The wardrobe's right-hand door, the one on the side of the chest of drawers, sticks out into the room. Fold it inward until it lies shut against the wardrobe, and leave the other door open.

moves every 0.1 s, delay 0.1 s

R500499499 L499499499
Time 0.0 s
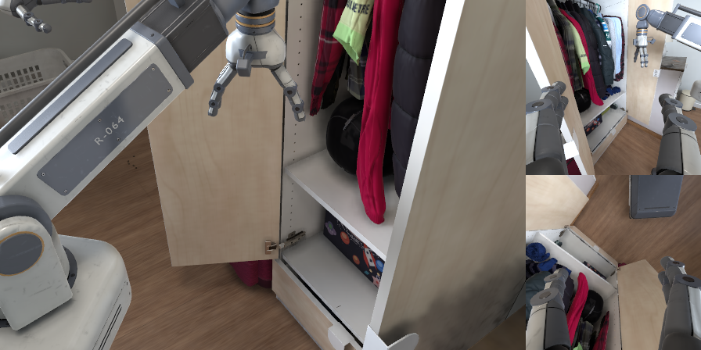C540 R499618436501600501402501518126t500425646i512574647m488574647e482568420 L398607511595507470470509405126t500575645i512426647m488426647e339603504

R500498497501501499500
R502496493501503498500
R505493487502507496500 L500498499
R508489481504511494500
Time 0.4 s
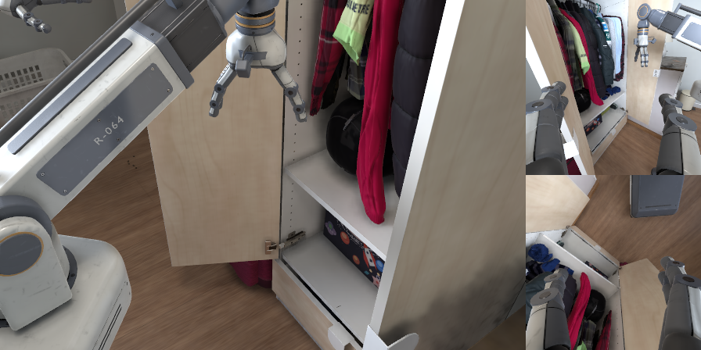C540 R500617434504600502403503522126t500425646i512574647m488574647e481567417 L398607511595507470470509405126t500575645i512426647m488426647e339603504

R512486476505513493500
R515484474505515492500
R517482473505516491500
R517481472505517492500
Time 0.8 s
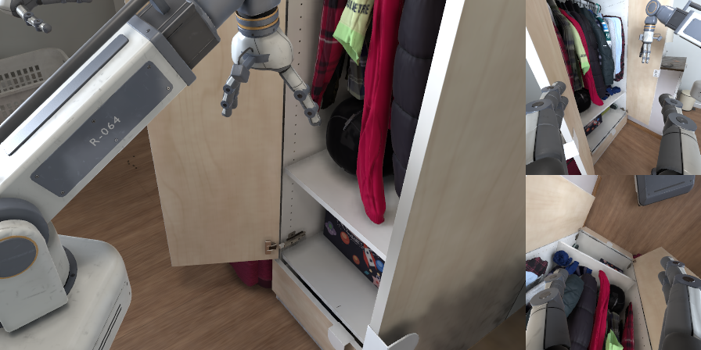C540 R507610423516598508410511543126t500425646i512574647m488574647e479564406 L398607511595507470470509405126t500575645i512426647m488426647e339603504

R517480470504517493500
R516479467504517493500
R515478462504517492500
R514478457504517493500
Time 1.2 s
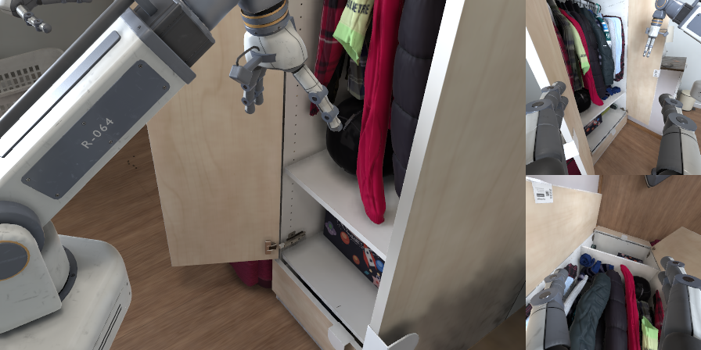C540 R514602409529595509426516565126t500425646i512574647m488574647e479559394 L398607511595507470470509405126t500575645i512426647m488426647e339603504

R512479453504517494500
R510480449504517495500
R508483447503515495500
R506485445502514496500
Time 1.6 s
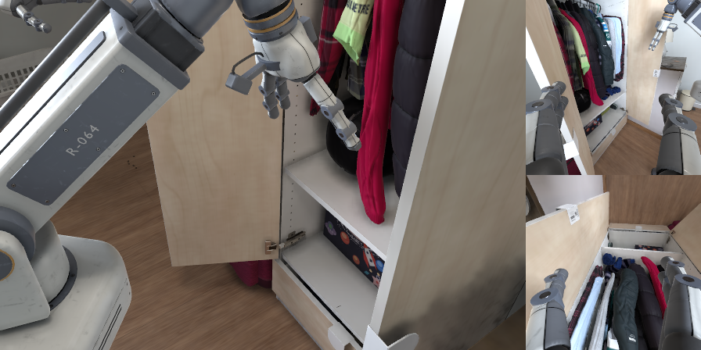C540 R519594388538592507444517582126t500425646i512574647m488574647e478554379 L398607511595507470470509405126t500575645i512426647m488426647e339603504

R505487445502513497500
R505489445502512497500
R505491444502512497500
R505493444501511497500
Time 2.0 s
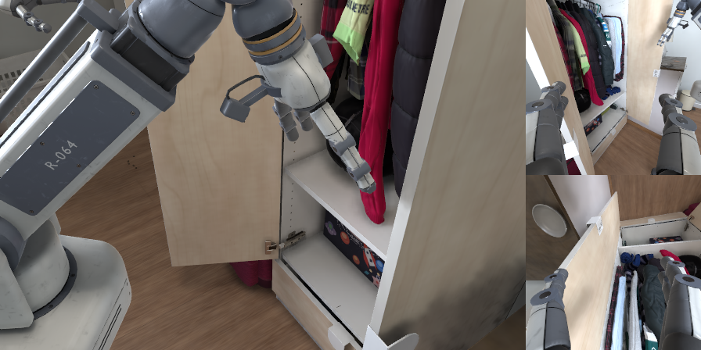C540 R522589365542590503461515591126t500425646i512574647m488574647e478552363 L398607511595507470470509405126t500575645i512426647m488426647e339603504

R506495444501510498500
R507497444502510498500
R510500444503510498500
R513503445502509498500
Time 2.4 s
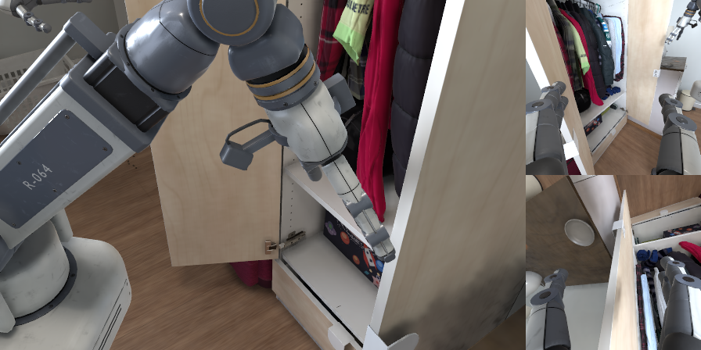C540 R525588341545589500475513596126t500425646i512574647m488574647e480551346 L398607511595507470470509405126t500575645i512426647m488426647e339603504

R519505448503509498500
R524508453504509498500
R529510464505508498500
R532512478506506498500
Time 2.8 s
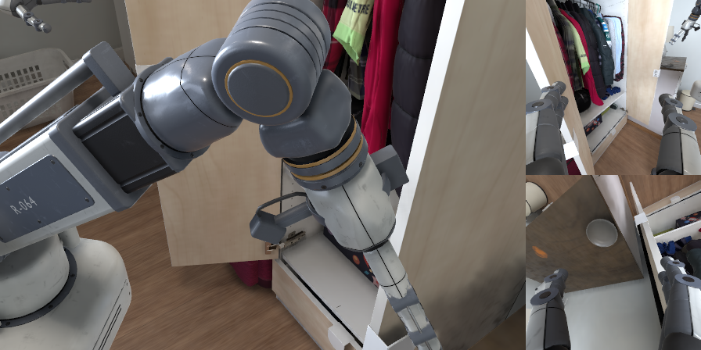C540 R535592322547588500487507599126t500425646i512574647m488574647e488553330 L398607510595507470470509405126t500575645i512426647m488426647e339603504

R535512493507505498500
R538512507509504499500
R535511517509503499500
R529508522508502499500
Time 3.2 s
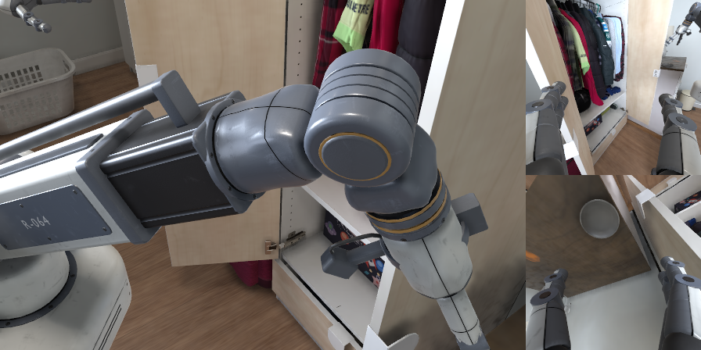C540 R549597322548587507492496600126t500425646i512574647m488574647e498556326 L398607510595507470470509405126t500575645i512426647m488426647e339603504

R519505521506501499500
R511502515504501499500
R505501508503500499500
hold
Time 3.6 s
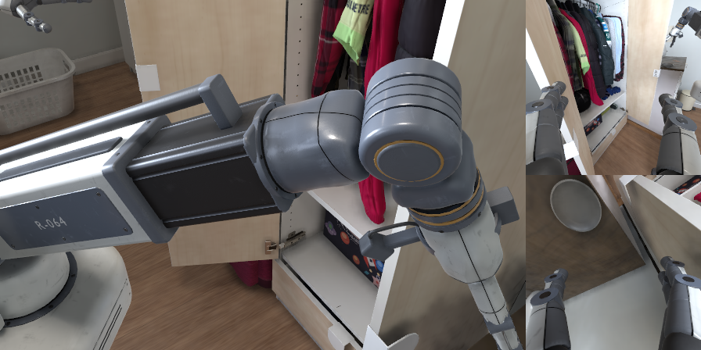C540 R557599330549586513494488599126t500425646i512574647m488574647e506559329 L398607510595507470470509405126t500575645i512426647m488426647e339603504

R499498500500500500500
hold
hold
R498499501
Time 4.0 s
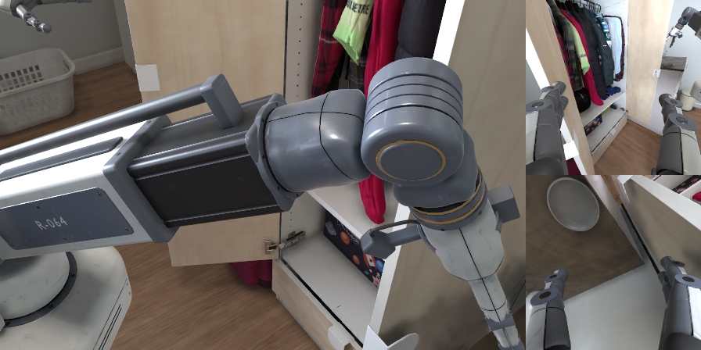C540 R557599330549586513494488599126t500425646i512574647m488574647e506559329 L398607510595507470470509405126t500575645i512426647m488426647e339603504

R495499504
R490499511501501500500
R485500518501503500500
R481500527501504501500
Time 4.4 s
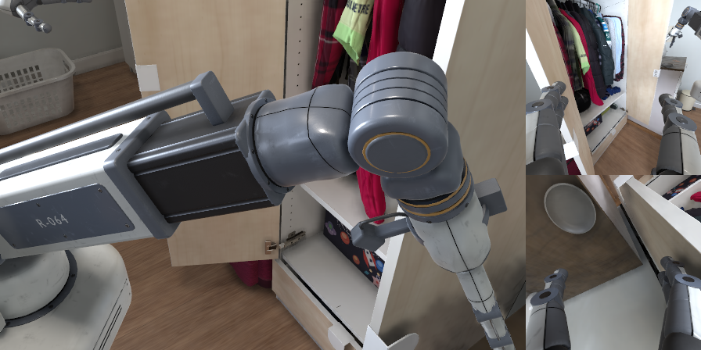C540 R554599334550586513496487599126t500425646i512571648m488574647e502559333 L398607510595507470470509405126t500575645i512426647m488426647e339603504

R477500536501504501500
R476500542502504501500i500504498
R477500545502505501500i500505498
R479500546502506501500i500506498
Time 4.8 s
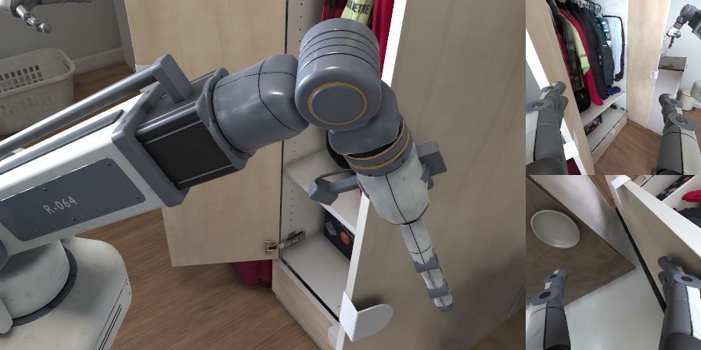C540 R544600351550586511503485599126t500425646i512572647m488574647e493561348 L398607510595507470470509405126t500575645i512426647m488426647e339603504

R482500547503506501500
R485501547503506501500i500505498
R488501548503506500500
R491501549503507500500
